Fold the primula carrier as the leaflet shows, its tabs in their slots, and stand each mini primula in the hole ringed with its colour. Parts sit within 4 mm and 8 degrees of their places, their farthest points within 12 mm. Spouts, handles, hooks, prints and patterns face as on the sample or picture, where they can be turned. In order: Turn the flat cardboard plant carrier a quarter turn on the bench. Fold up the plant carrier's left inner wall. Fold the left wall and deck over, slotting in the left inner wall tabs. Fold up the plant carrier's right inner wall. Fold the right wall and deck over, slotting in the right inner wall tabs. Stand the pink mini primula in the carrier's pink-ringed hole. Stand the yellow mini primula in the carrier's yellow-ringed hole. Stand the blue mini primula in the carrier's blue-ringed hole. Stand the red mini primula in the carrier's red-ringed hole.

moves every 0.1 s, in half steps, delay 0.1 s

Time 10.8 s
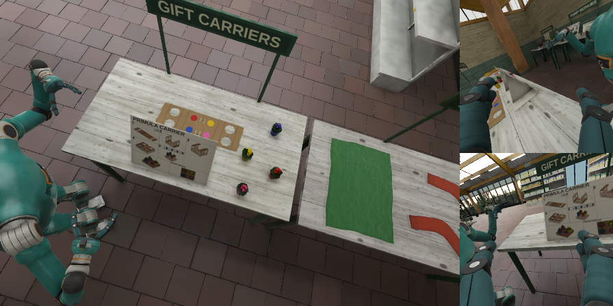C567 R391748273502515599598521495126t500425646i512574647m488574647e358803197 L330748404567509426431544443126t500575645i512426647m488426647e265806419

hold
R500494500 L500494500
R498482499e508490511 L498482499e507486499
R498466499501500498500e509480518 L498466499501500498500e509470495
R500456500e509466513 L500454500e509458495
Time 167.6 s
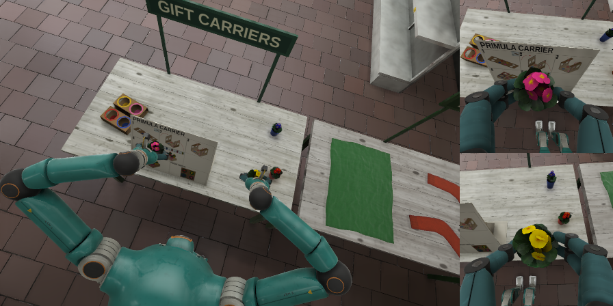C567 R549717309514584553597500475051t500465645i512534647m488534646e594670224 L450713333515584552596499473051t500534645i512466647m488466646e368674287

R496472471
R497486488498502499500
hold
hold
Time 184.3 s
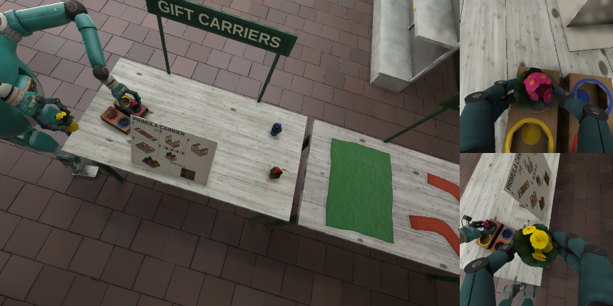C567 R356713363554584497496499400051t500466645i512534647m488535647e286670300 L392789430549584476456500410051t500535646i512467646m488467646e336708506

R503508512 L500502500t500493499i500505500m500505500
R505520527500502500500 L500500500t500498500i500502500m500502500
R510534545500504500500 L499486502t500501500i500499500m500499500
R516544560500506500500 L498466504t500502500i500498500m500498500
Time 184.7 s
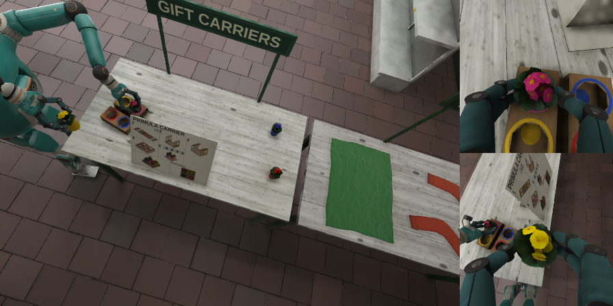C567 R357715366554584497495499400051t500466645i512534647m488535647e288669302 L392789430549584476456500410051t500535646i512466646m488466646e336708506

R517552572500506500500e559478563 L491438505t500503500i500497500m500496500
R517556577500506500500e561480573 L481420511t500504500i500496500m500496500
R516556578500506500500e563490576 L488406521500498500500t500510500i500491500m500491500
R519560577500506500500e563500578 L502414534501492503500
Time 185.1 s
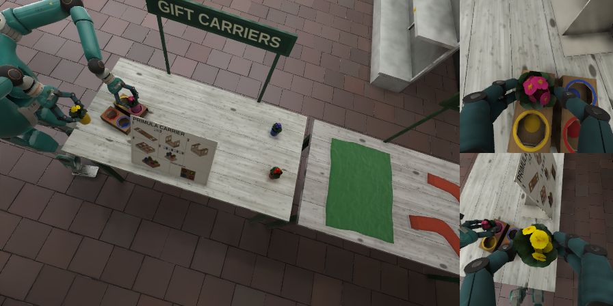C567 R361728383554584494490499401051t500466645i512534647m488535647e304665320 L390774432550584476456500410060t500539646i512462646m488462646e332697511

R521556578501504498500e558504583 L528432553500486500500t500505500i500495500
R519558577501506498500e556512584 L546462571500480500500
R516556578502506501500e550516586 L556480582500476500500t500499500
R517560577502506501500e547524588 L558496587499474502500
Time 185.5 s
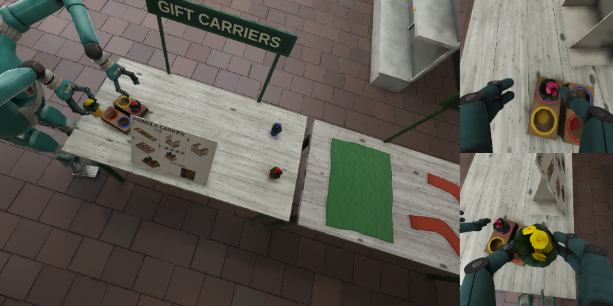C567 R365741400554584492485499401051t500466645i512534647m488535647e317667339 L397762444552584482468500405073t500546646i512456647m488456646e327693517

R519554577501506498500 L559498585500474500500
R519558577500504500500 L557506585502476501500
R519554577500504500500 L554514578501478498500
R517556577501506498500 L545530568501480498500
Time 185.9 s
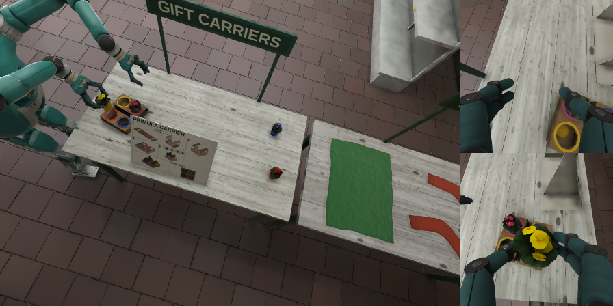C567 R369754418553584489481499402051t500466645i512534647m488535647e326675359 L411762463554584492486500401072t500545646i512456647m488456646e327696519

R519558577501506498500 L531534546500486500500
R520558576500506500500 L518530526500492500500
R516556569500504500500 L507516512
R513552561501504498500e501546569 L501504503
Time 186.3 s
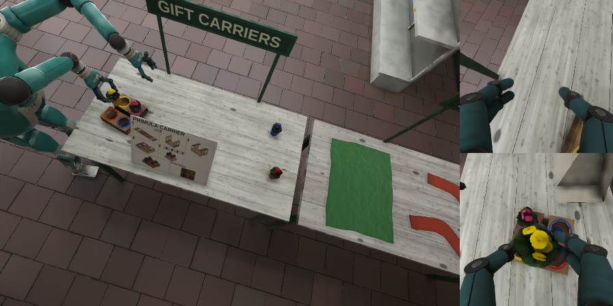C567 R373767434552584487476499403051t500466645i512534647m488535647e329687377 L417769472554584497495500400072t500545646i512456647m488456646e328700519

R509542537e499534544
R502534514e502524519
R501520503e502512505
Re500502500
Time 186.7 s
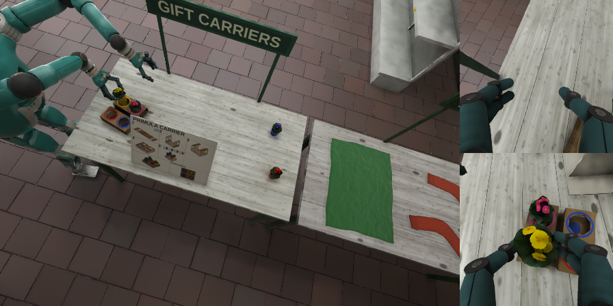C567 R375775441553584486475499403051t500466645i512534647m488535647e329692384 L417769473554584497495500400072t500545646i512456647m488456646e328700519

hold
Rt500509498m500492499
L500502500
hold
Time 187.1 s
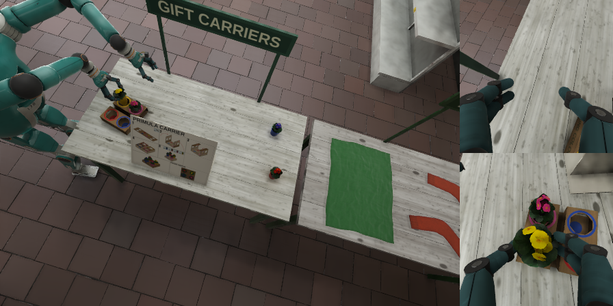C567 R375776441553584486475500403051t500466645i512534647m488535647e329693384 L417769472554584497495500400072t500545646i512456647m488456646e328700519

R499506502
R497522505
R497540507
R498554504
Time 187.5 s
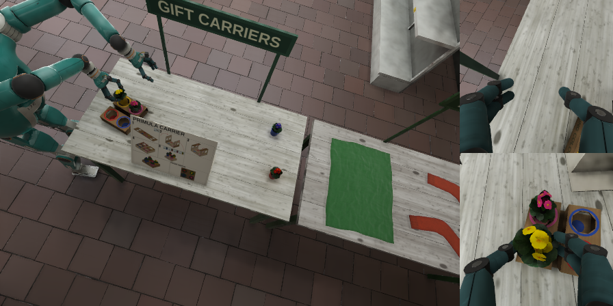C567 R375779442553584486475500403051t500466645i512534647m488534647e330694385 L417769472554584497495500400072t500545646i512456647m488456646e328700519

R500552500
R500538500
R500518500
hold
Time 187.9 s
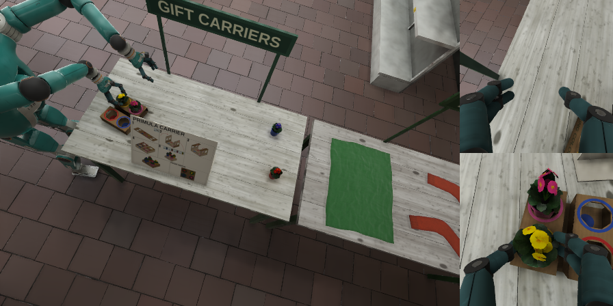C567 R375789443553584486475500403051t500466645i512534647m488535647e330701387 L417769472554584497495500400072t500545646i512456647m488456646e328700519

hold
hold
R500502500
Rt500505499i500496499m500496499 L494496499
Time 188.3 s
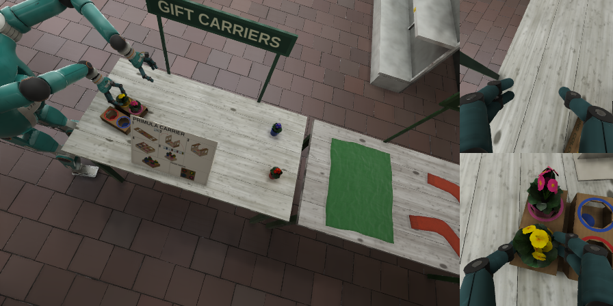C567 R374789443553584486475500403051t500466645i512534647m488534647e330701387 L417769472554584497495500400072t500545646i512456647m488456646e328700519

R500502500t500501500i500499500m500500501 L482486496
R498494499t500499500i500502500m500502500 L465472495501500498500
R498476499t500497500i500503500m500503500 L446460492
R495452502t500496500i500504500m500504500 L434450491e464460529
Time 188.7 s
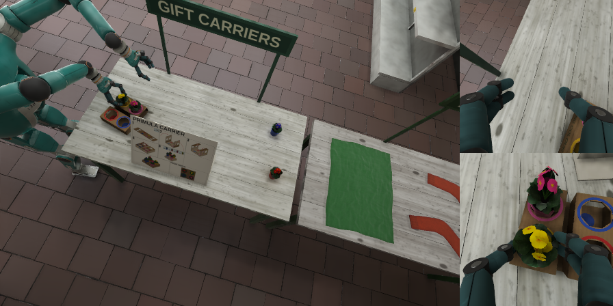C567 R374787442553584486475500403055t500464645i512536647m488537647e330700387 L409764472555584498495500400072t500545646i512456647m488456646e324696523

R485428504t500492500i500507500m500507500 L426442487499500497500
R476416491t500492500i500507500m500507500 L422442487
R472418465500498500500 L420444487
R476428438500496500500m500502499 L420442487500498500500
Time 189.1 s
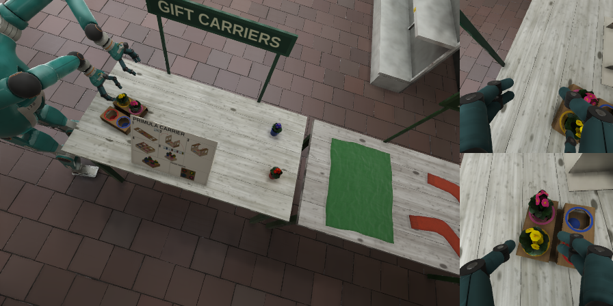C567 R370770439553584487476500403071t500456645i512543647m488544647e329687380 L392750469556582498495500400072t500545646i512456647m488456646e315688530

R481442418500494500500e490436418 L423442486
R484448408500492500500 L423440486498500499500e458468518
R484450408500494500500 L422442487498500499500
R485450409499494497500 L424442488501500498500
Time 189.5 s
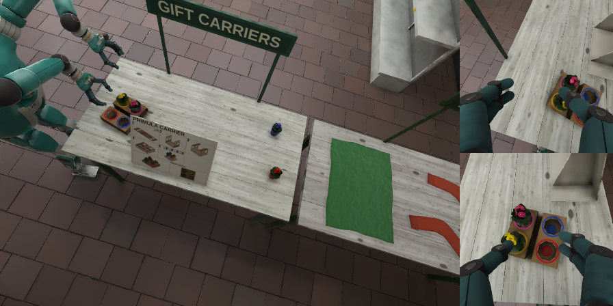C567 R366759423554583490481501402072t500455645i512544647m488544646e327677365 L377739467558582498496500400072t500545646i512456647m488456646e308683534

R486454407498494499500 L430448489
R486452407498494499500 L443456491500500500500
R485452409498494499500e451470397 L460468492
R485450409500494500500e442476398 L476482495
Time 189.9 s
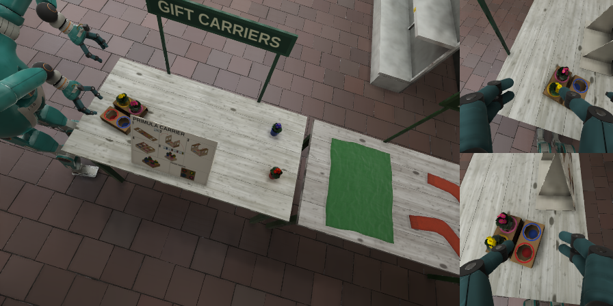C567 R362747400556582492486500401072t500455645i512544647m488544646e317668337 L362728465559581498496501400072t500545646i512456647m488456646e300679537

R485450409501494498500e436486397 L490494498500500500500
R484452408499494497500
R484452406498494499500
R487454410498494499500 L502500501
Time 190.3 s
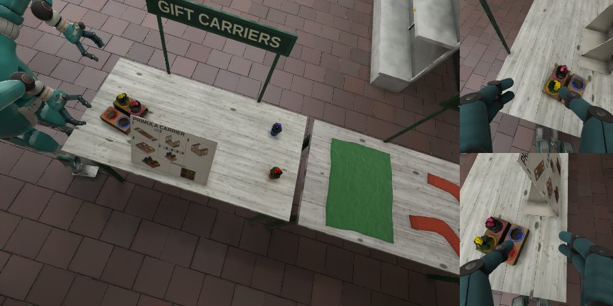C567 R359736379558582496491501400072t500455645i512544647m488544646e301667314 L360727465559581498496501400072t500545646i512456647m488456646e300678537

R487456414500494500500
R489462430500494500500
R493472450e451514459
R496484471
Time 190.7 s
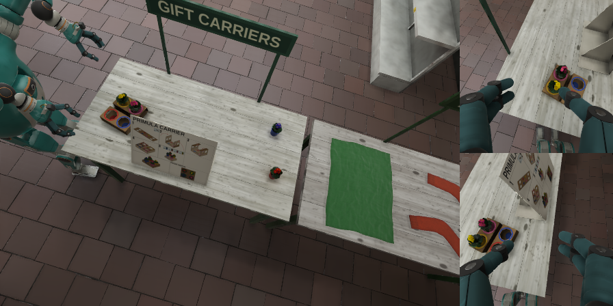C567 R356728365558581498496501400072t500455645i512544647m488544646e289672301 L361727465559581498496501400072t500545646i512456647m488456646e300678537

R499494488498500499500
hold
hold
hold
hold
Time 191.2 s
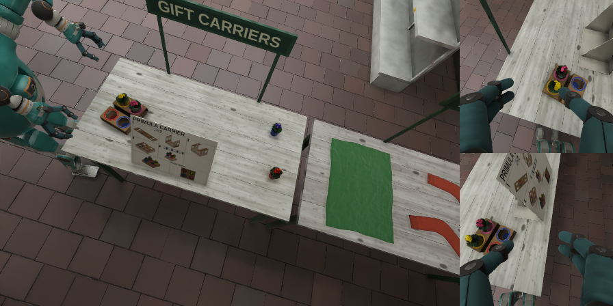C567 R356727362558581498496500400072t500455645i512544647m488544646e285673298 L361727465559581498496501400072t500545646i512456647m488456646e300678537

B500499500
B499497501
B499495502
B499492503
B498490504
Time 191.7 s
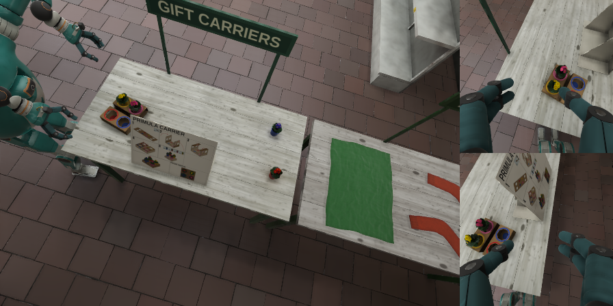C567 R356727361558581498496500400072t500455645i512544647m488544646e286672296 L360727464559581498496501400072t500545646i512456647m488456646e299678535

B497487505
B497485506
B497482507
B496480508
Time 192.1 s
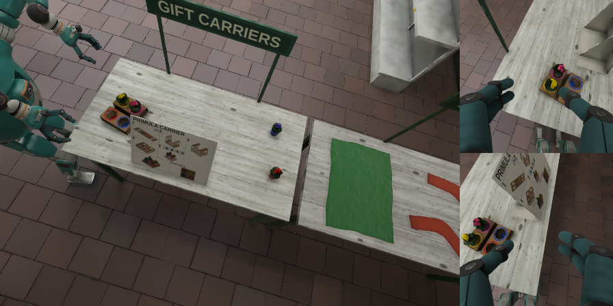C567 R355727357559581499498500400072t500455645i512544647m488544646e286672291 L357727459559581499498500400072t500545646i512456647m488456646e295678529

B496477509
B496475509
B495474510
B494472511
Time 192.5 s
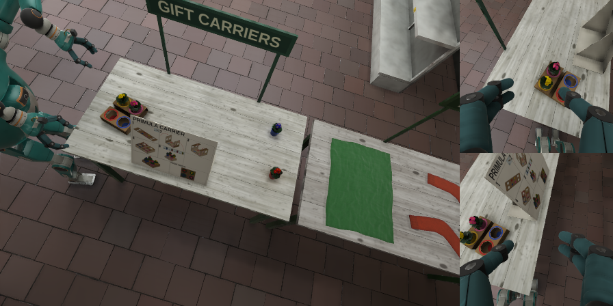C567 R355727349558581501501500400072t500455645i512544647m488544646e288672281 L354727452559581501501501400072t500545646i512456647m488456646e289678520

B494470512
B494468512
B494467512
B494466513
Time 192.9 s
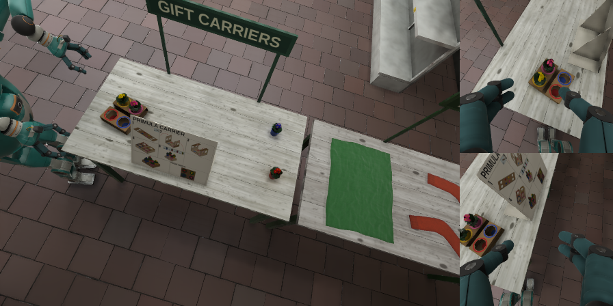C567 R354727339558581503505500400072t500455645i512544647m488544646e290672269 L349727442559581503505501400072t500545646i512456647m488456646e282678508

B494465514
B494463514
B493462514
B493461515
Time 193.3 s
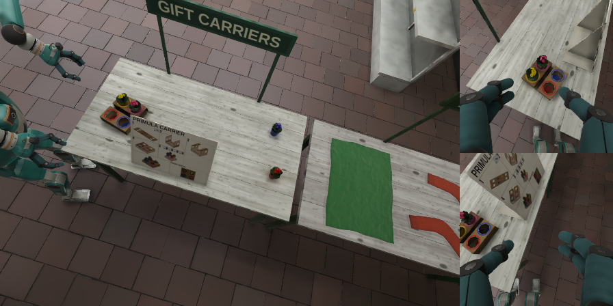C567 R354727330558581505508500400072t500455645i512544647m488544646e292672259 L346727432559581505509500400072t500545646i512456647m488456646e277678497

B493462515
B493461515
B493461515
B493461515
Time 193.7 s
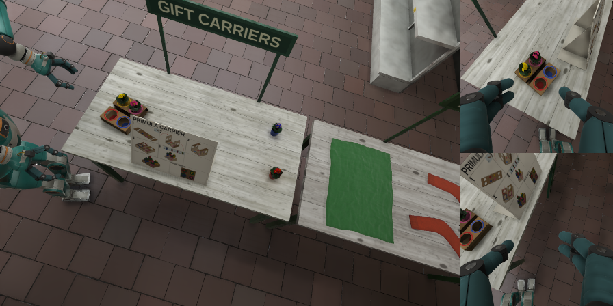C567 R355727316558581508514500401072t500455645i512544647m488544646e297672240 L341727418558581509514501401072t500545646i512456647m488456646e268678477

B493461515
B493461515
B493462515
B493463514
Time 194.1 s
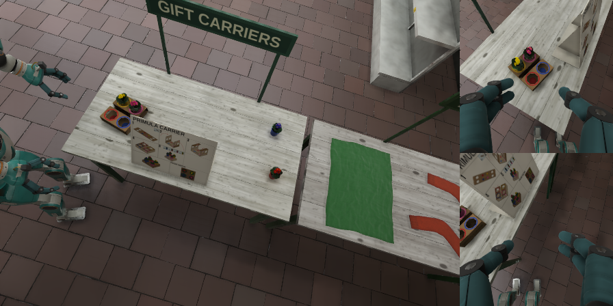C567 R355727306558581510518500402072t500455645i512544647m488544646e300672229 L337727407558581511518501402072t500545646i512456647m488456646e263678465

B493464514
B493464514
B494466513
B494467512
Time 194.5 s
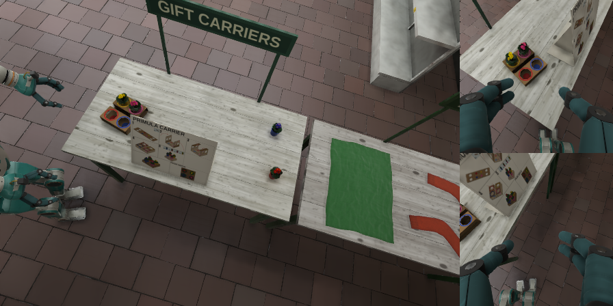C567 R357727293557581513522500403072t500455645i512544647m488544646e306672213 L334727393557581514522501403072t500545646i512456647m488456646e256678446

B495469512
B495471511
B495473511
B495475510
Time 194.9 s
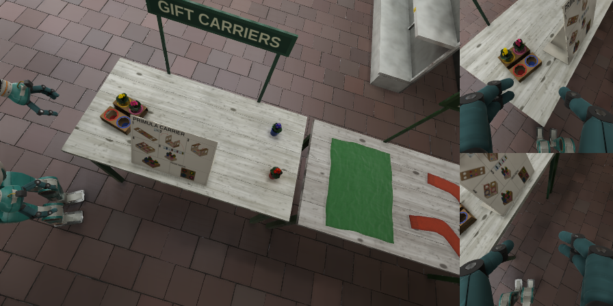C567 R358727284556581515526500403072t500455645i512544647m488544646e310673202 L332727384557581516526501403072t500545646i512456647m488456646e252678434

B495477509
B496478508
B497481507
B497483506
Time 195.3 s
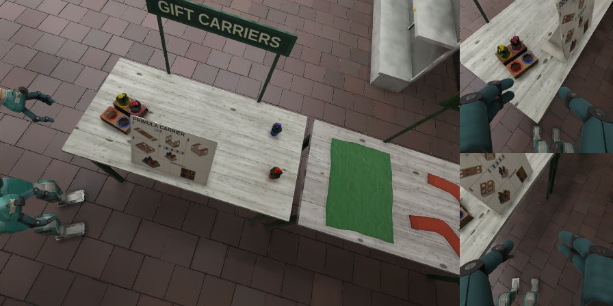C567 R360727277556581517528500404072t500455645i512544647m488544646e314672194 L331727376556581517528501404072t500545646i512456647m488456646e250678424

B497486506
B498489505
B498491503
B499493502
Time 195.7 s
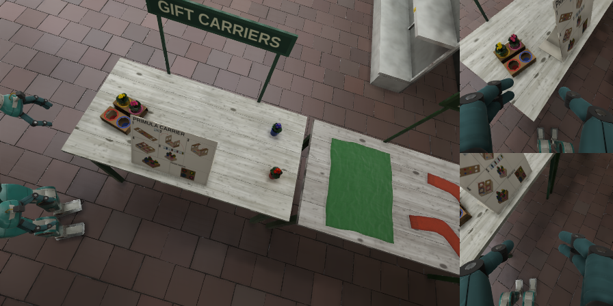C567 R360727274556581517530500404072t500455645i512544647m488544646e315672190 L330727372556581518530501405072t500545646i512456647m488456646e248678419

B499496502
hold
B501499500
B503497500
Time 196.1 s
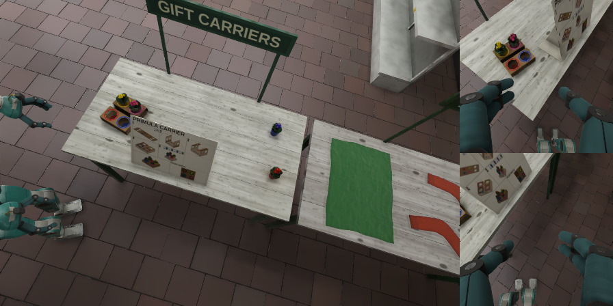C567 R360727273556581518530500405072t500455645i512544647m488544646e316673189 L330727371556581518530501405072t500545646i512456647m488456646e248678418

B504495502
B505493503
B507491503
B509489503
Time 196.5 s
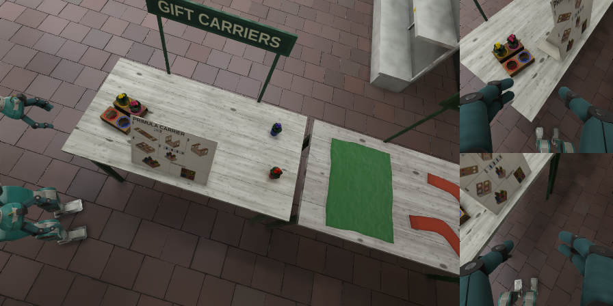C567 R364727272556581518531500405072t500455645i512544647m488544646e320673187 L332727370556581519531501405072t500545646i512456647m488456646e250678416

B510487503
B512485504
B513483505
B515481506
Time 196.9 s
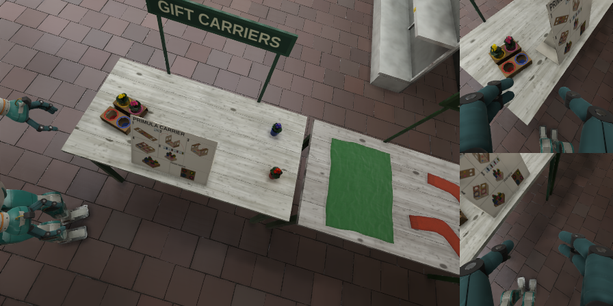C567 R370727270556581519532500405072t500455645i512544647m488544646e326673185 L337727367556581519532501405072t500545646i512456647m488456646e254678413

B516480506
B517479506
B519477507
B520475508
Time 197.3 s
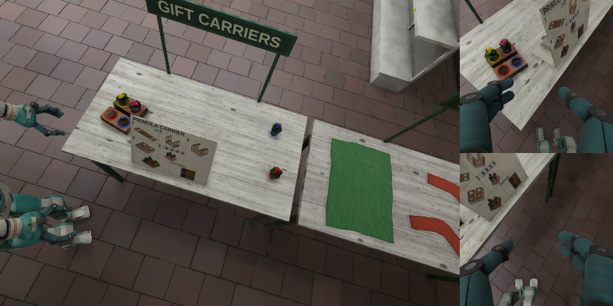C567 R381727265555581520534500406072t500455645i512544647m488544646e340672179 L347727362555581520534500406072t500545646i512456647m488456646e263678405

B521473508
B522472508
B523471508
B525470509
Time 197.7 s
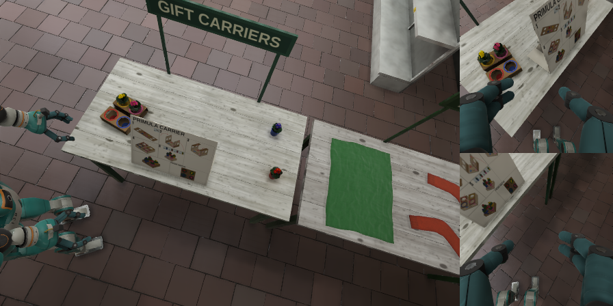C567 R395727260555581521536500407072t500455645i512544647m488544646e356672173 L358727356555581522536501407072t500545646i512456647m488456646e274678397

B526468510
B526467510
B527466510
B528465510
